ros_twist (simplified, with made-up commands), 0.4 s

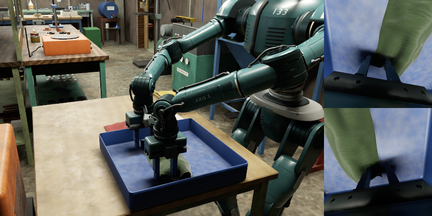R 536 -62 28, -1 -1 -100, 100 -5 -1, 39. L 549 119 23, 0 1 -100, -100 8 0, 40. Base. Camera 891 757 518, -43 -83 -37, -89 45 2

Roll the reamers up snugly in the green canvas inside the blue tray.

right_twist: {linear: {x: 0.000, y: -0.002, z: -0.007}, angular: {x: 0.00, y: 0.00, z: -0.01}}
right_gripper: {position: 0.039}
left_twist: {linear: {x: 0.001, y: 0.001, z: -0.004}, angular: {x: 0.00, y: 0.00, z: 0.00}}
left_gripper: {position: 0.040}
cmd_vel: {linear: {x: 0.000, y: 0.000}, angular: {z: 0.000}}
